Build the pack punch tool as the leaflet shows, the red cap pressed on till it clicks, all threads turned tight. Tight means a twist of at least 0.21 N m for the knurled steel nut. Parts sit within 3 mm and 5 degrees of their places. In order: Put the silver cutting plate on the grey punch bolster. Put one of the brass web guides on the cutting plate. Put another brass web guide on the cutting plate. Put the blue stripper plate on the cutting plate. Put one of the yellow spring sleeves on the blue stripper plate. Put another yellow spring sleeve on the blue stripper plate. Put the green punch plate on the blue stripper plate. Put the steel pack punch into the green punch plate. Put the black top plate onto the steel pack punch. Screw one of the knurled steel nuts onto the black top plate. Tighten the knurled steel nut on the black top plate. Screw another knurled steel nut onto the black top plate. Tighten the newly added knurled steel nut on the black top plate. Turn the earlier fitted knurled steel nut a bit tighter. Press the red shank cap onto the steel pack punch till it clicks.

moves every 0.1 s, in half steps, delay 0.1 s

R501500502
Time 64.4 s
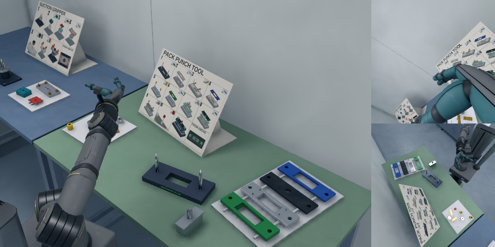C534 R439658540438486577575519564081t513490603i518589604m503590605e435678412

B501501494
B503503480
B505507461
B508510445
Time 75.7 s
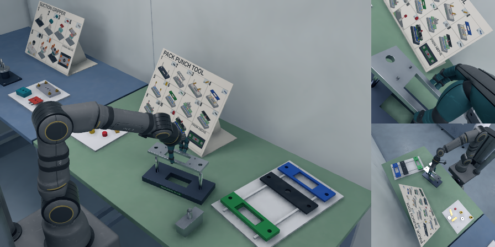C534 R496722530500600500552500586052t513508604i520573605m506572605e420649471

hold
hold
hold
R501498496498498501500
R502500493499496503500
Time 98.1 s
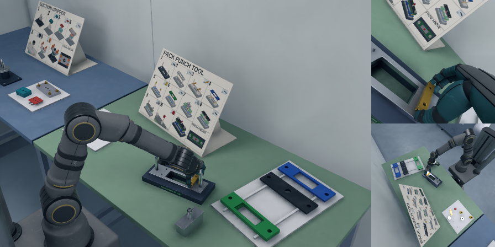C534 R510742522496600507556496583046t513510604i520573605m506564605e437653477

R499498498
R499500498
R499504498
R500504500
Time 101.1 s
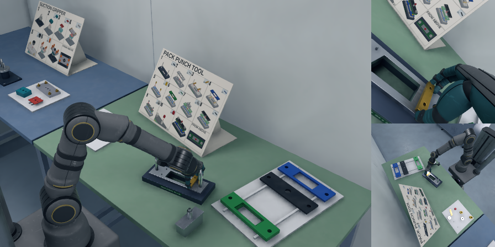C534 R509743521496600507555496583046t513510604i520573605m506564605e437653476

Rt500518497m500501500
R500506500
hold
R502506499
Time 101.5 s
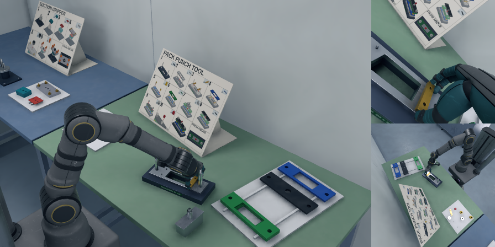C534 R509743521497600507556496583046t513510604i520573605m505564605e437653477

R502506499
R500508500500500500500
R500506500
R500504500501500497500
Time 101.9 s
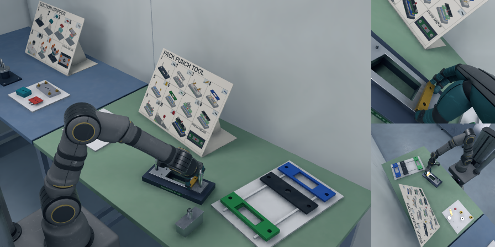C534 R509744521497600508556495583046t513510604i520573605m505564604e437653477

R500504500501500497500
R500504500503500495500
R502500499500500500500
hold
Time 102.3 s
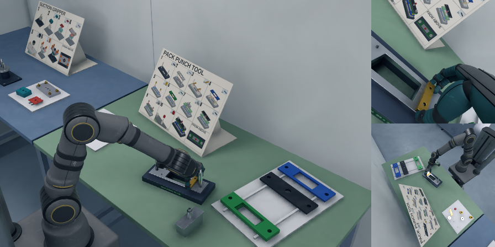C534 R509744521499600509556493583046t512510604i520573605m505564605e437653476

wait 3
R503502501t500513498i499488499
Rt500504500i500496500
Rt500499500i500501500
R502498499t500499500m500502500
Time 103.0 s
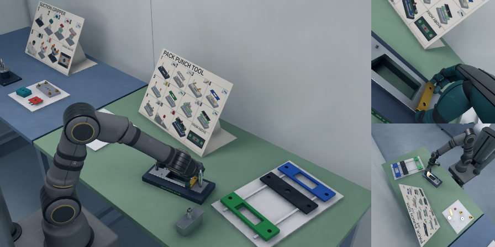C534 R509744521499600508556494583047t512509604i520573605m505564605e437653476

R502484499t500499500i499502500m500503500
R500472500t500498500i499502500m500504500
R500472500t500494500i500505500m500508500
Rt500490500i500507500m500514500
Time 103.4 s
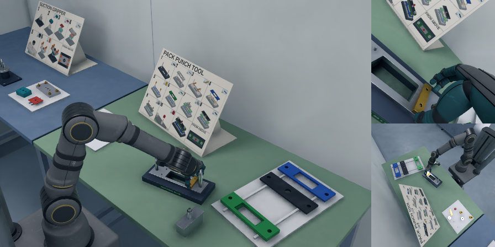C534 R509741521498600508556494583052t512507604i519576605m505568605e436653476

Ri500507500
Ri500502500m500507500
Ri500498500
hold
hold
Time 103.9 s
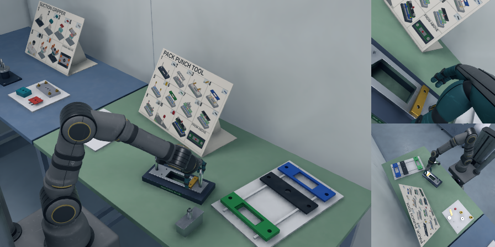C534 R509740521498600508556494583070t512497604i519580605m505580605e435652476

R501500502
R499500503
hold
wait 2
R500500500
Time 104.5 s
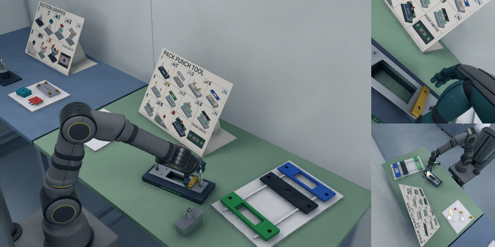C534 R509740521498600508556494583070t512497604i519580605m505580605e435652476

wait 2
R501480502t500498500i501503500m500503500
R497458505502498499500
R485428518504494492500
R467412534508488485500i500501500
R449404555511482477500
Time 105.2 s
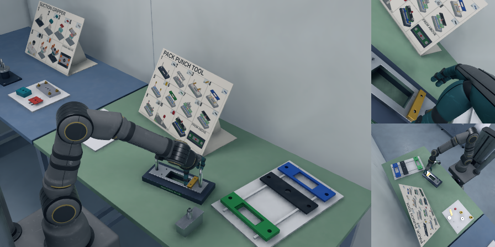C534 R508734522499600509555493583075t512496604i520583605m506583605e432651475

R435406570516476472500
R428412581520472470500
R421422587522468470500
R417434593522468472500
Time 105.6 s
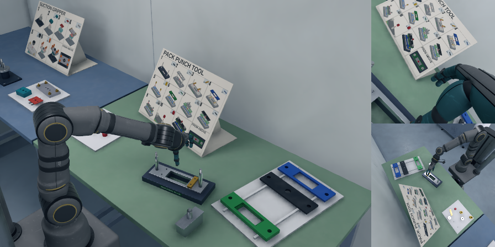C534 R499719532512598517543479588076t512495604i520584605m506583605e419649470

R414446596522466476500
R411460601517466482500
R410472604513464487500
R409484606508464491500
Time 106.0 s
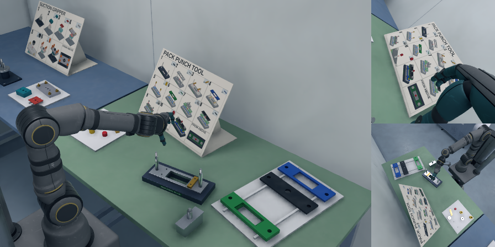C534 R485709548522592532521463591076t512495604i520584605m506583605e412649466

R409494608504464494500
R412502609501466497500
R412508609497466499500
R412516609492466501500
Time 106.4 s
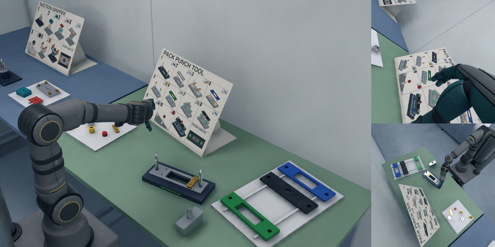C534 R470707566519590539501460592076t512495604i520584605m506583605e414649469

R411524607486466503500
R413536607480466504500
R416546604475468506500
R420558600470470506500
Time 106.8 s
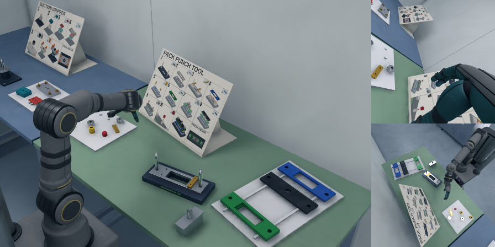C534 R455711584511593535483467593076t512495604i520584605m506583605e422650479

R425570597466472505500
R428582593464474506500
R434590587464476506500
R442588574468480504500
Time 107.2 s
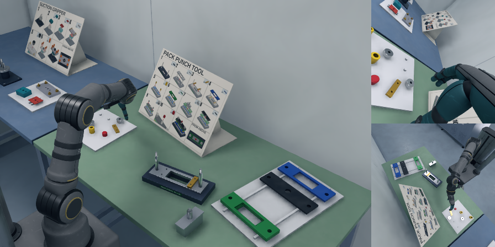C534 R441722600503598518468484593076t512495604i520584605m506583605e428657497

R452578560473482502500
R470552537484488501500
R485526518492494501500
hold
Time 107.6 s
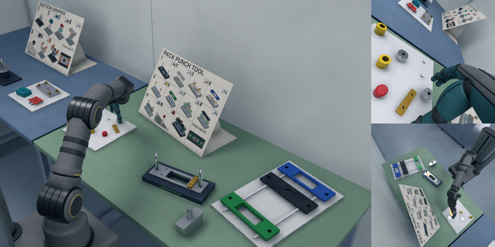C534 R432735611500600501458499591076t512495604i520584605m506583605e429669513

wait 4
R504498499
R504496499
hold
hold
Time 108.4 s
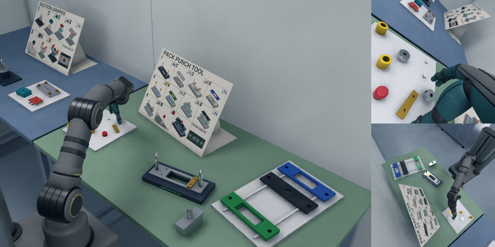C534 R432736611500600500458500591076t512495604i520584605m506583605e429670514

hold
R492524503
R485548505503500501500
R483560506
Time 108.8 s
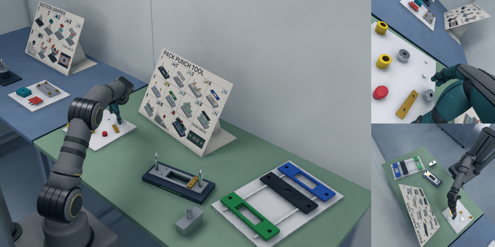C534 R431737611500600500458500591076t512495604i520584605m506583605e429670514

R490550501
R497536499
R499528498
R502522499
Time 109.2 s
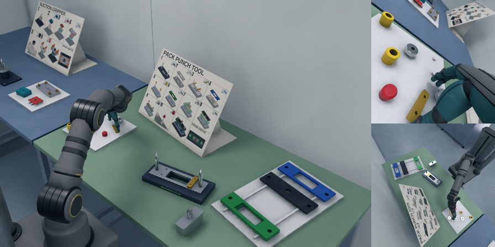C534 R429746612499600501458499591076t512495604i520584605m506583605e430673516

R502518499
R502512499
hold
hold
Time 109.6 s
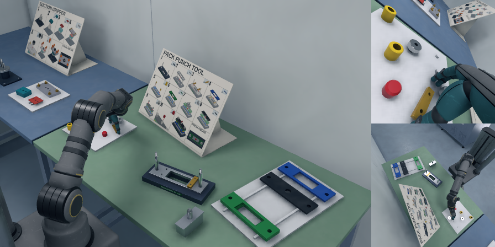C534 R429749612499600501458499591076t512495604i520584605m506583605e431674517

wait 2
Rt501499500
R499500498
Rm500501500
hold
Rm500501501
hold
Rt501500500
hold
Rt500506500i500495500m500496500
hold
Rt499505500i500495500
Rt499500500i500495500m500496500
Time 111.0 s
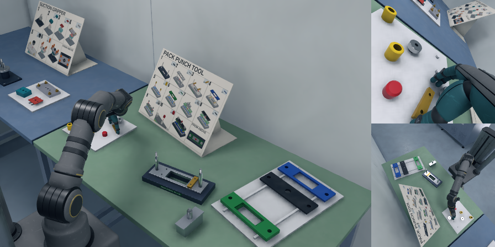C534 R429749612499600501458498591070t513498604i520580605m505583605e431674517

Rt500499500i500495500m500495500
Ri500495500
Ri500495500m500495500
Ri500495500
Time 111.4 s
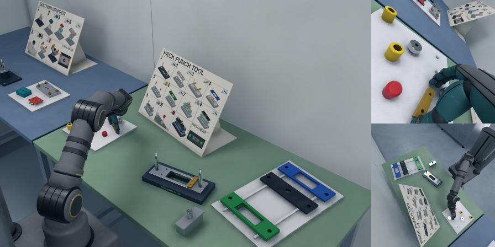C534 R429749612499600501458498591066t513498604i520574605m505580605e431674517

Ri500495500m500495500
Ri500495500m500495500
Ri500495500m500495500
Ri500495500m500495500
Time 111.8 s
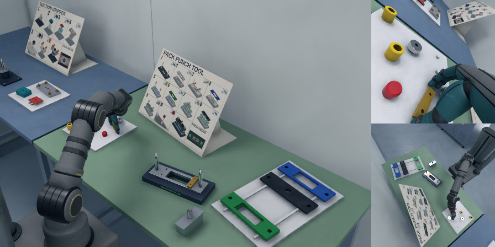C534 R429749612499600501458498591062t513498604i520568605m505577605e431674517

Ri500498500m500495500
Ri500501500m500495500
Rm500495500
Rm500495500
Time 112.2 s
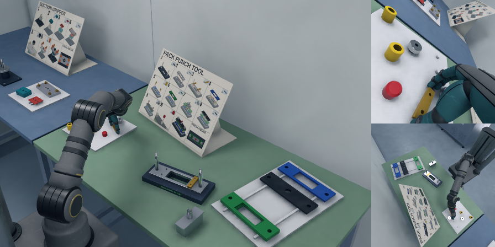C534 R429749612499600501458498591059t513498604i520565605m505574605e431674517

Rm500495500
Rm500495500
Rm500495500
Rm500495500
Rm500495500
Rm500495500
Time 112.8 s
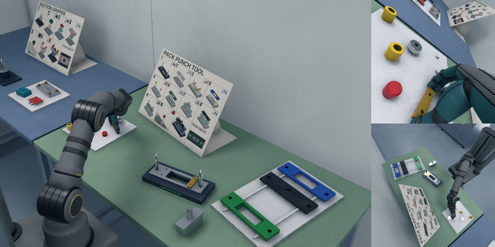C534 R429749612499600501458498591057t513498604i520566605m505568605e431674517

Rm500495500
Rm500495500
Rm500495500
Rm500495500
Rm500495500
Rm500494500
hold
Rt500503500i500499500m500498499
Rt500510501i499496499m500495498
Rt500518501i499492499m500492497
Rt500521500i499491499m500489497
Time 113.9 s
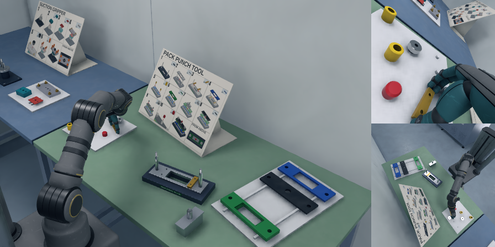C534 R429749612499600502458498591053t513499604i520565605m505565605e431674517

hold
R502490499t500521500i499491499
R501472496500502500500
R496446487497510499500
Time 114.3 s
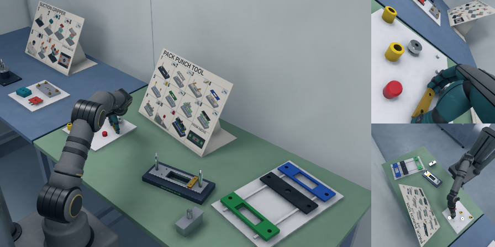C534 R429749612499600501458499591051t513500605i520564605m505564605e431674517

R491424472492520496500
R486410456488532496500
R484408444488540496500
R486412437492546496500
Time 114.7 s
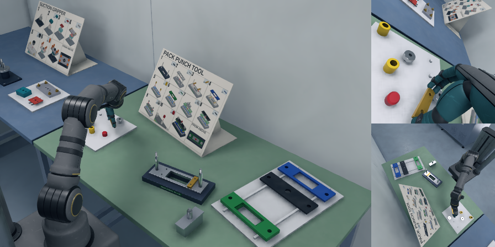C534 R427737607501600497469503595051t513501605i519564605m505564605e426667512

R489416436496550495500
R493418435501550497500
R496420436504550499500
R498424437509548501500
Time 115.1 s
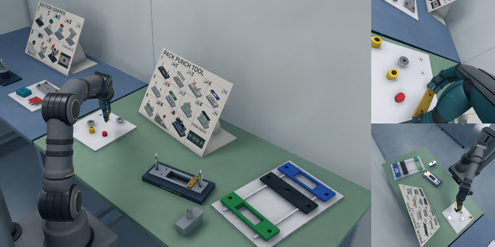C534 R425723597502600495496505600051t513501605i519564605m505564605e417657500

R501426439511548503500
R502440449511540503500
R504462467
hold
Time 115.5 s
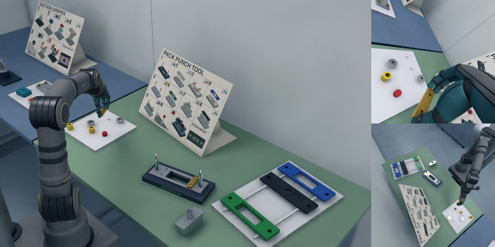C534 R425712587500600501521499598051t513501605i519564605m505564605e414651485

hold
hold
hold
B500497500
B502489500
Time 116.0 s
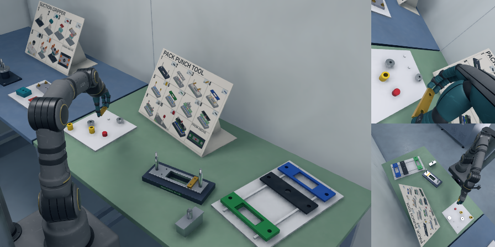C534 R425711587500600501524499597051t513501605i519564605m505564605e414650483

Rt501520500 B504477500
R505498496 B507464500
B509452500
B510443500
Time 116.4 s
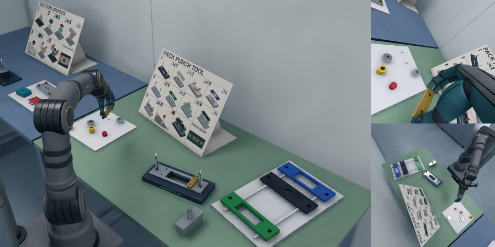C534 R432711582500600501524499597051t513501605i519564605m505564605e421650478

B511436500
B512432500
B513430500
B513431499
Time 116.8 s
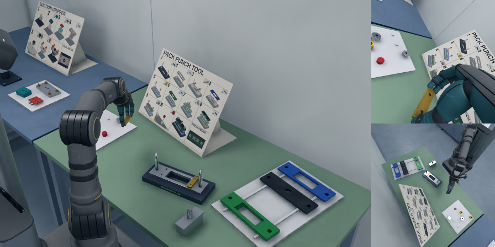C534 R452711569500600501524499597051t513501605i519564605m505564605e442650465

B512435499
B510442500
B509451500
B507461500
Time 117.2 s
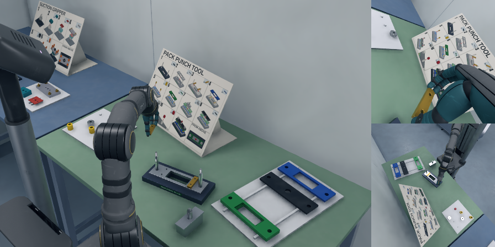C534 R475711554500600501524499597051t513501605i519564605m505564605e464650451

B505473500
B502487500
hold
hold
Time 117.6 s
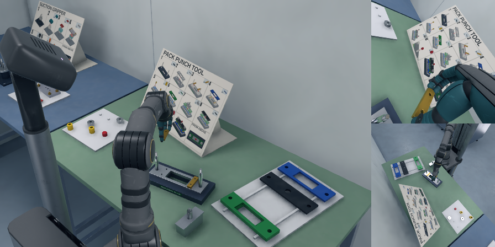C534 R485711548500600501524499597051t513501605i519564605m505564605e474650444

hold
hold
hold
hold
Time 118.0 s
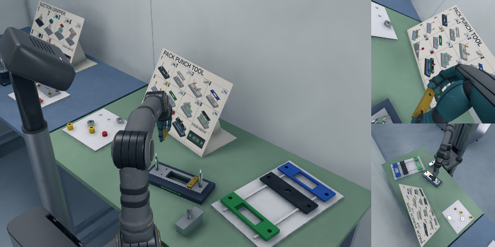C534 R485711548500600501524499597051t513501605i519564605m505564605e473650445

R503460491498506501500
R504428482498514501500i500491498m499490498
R503422465496526501500
R501458451496534499500
R500520449497534499500
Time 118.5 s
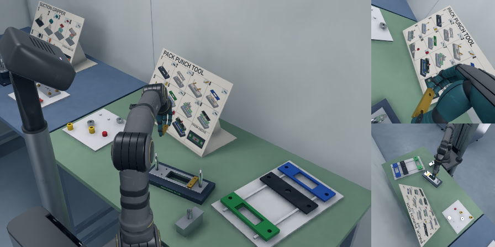C534 R485703546500600500530500595051t513501605i520564605m505564605e474650442

R500574456501530497500
R499612466502522499500
R498628475502514499500
R499630484502508499500
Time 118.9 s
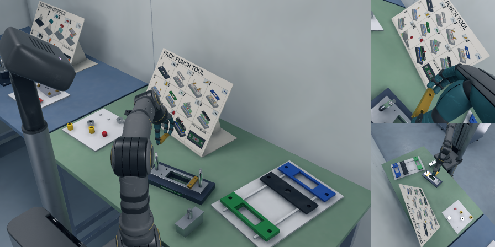C534 R485710538500600500547500589051t513501605i520564605m504564605e474649436

R500630487502506499500
R499616492
R501598496
R499562498
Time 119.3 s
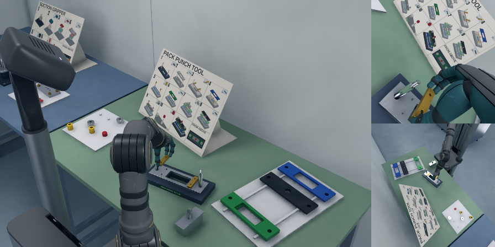C534 R484732536501600501551499586051t513501605i520564605m504564605e473650441

R502532499
hold
hold
hold
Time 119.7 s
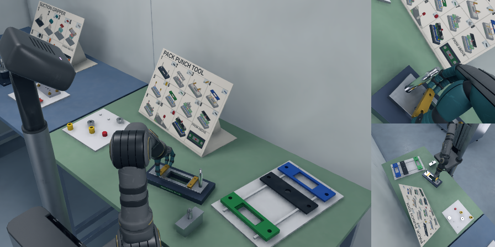C534 R484740536501600501551499586051t513501605i520564605m504564605e472651445

hold
hold
hold
R504498499
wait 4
R501500510498498501500
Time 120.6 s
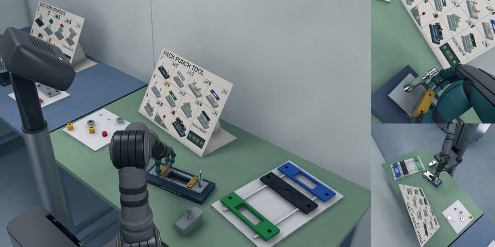C534 R484740536501600501551499586051t513501605i520564605m504564605e472650445

R502502518
R502502518496498499500t501519500
R501502510
Rm501491499
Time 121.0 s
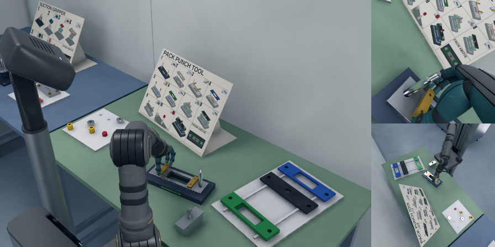C534 R484740538501600500550500587051t513500605i520564605m504564605e472651448

hold
R502498499
hold
R502500499501500497500
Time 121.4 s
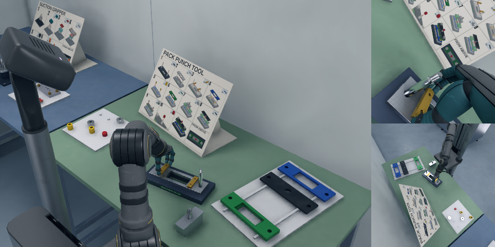C534 R484740538501600499550500587051t513501605i520564605m506564607e472651448

R502500499500502494500
R502502499499502492500
R502504499
R504506499
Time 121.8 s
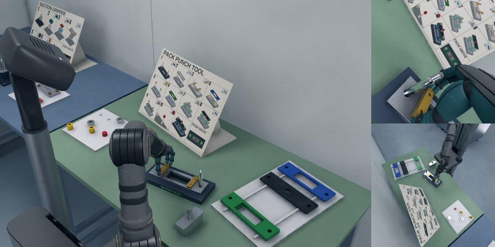C534 R484741538504600499550499586051t513501605i520564605m506564607e471651448

R504510499499500498500
R502510499
R502512499t502519500m499490497
hold
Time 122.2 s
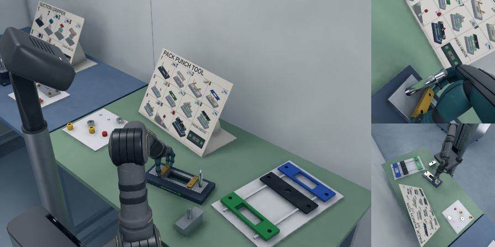C534 R484742538506600499550498586051t513500605i520564605m506564607e471652449

R502506499
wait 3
Rt500510501i499496500m500496499
R502502499t500499500i500499500m500499500
Ri500501500m500501500
R502496499t500499500i500501500m500502500
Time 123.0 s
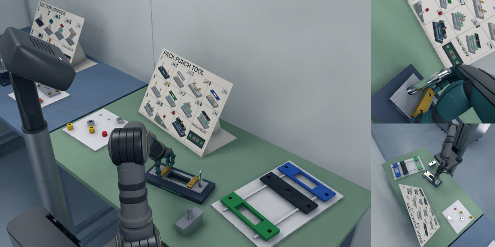C534 R484743538506600499550498586052t514499605i520564605m505564606e471652450

R502478499t500499500i500502500m500502500
R506458500t500498500i500503500m500503500
R529440499500504500500t500493499i500512500m500511499
R558438496499508498500t499494499i500514500m500515499
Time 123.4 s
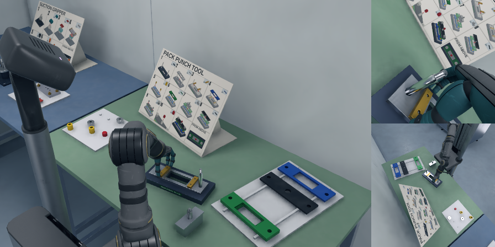C534 R485741538506600499550498586057t514497605i520566605m505566606e471651449

R596454491497514497500t499498500
R622476487497516497500t499502501
R641494487495518497500t499504501
R645502486495518497500t499504500m501500500
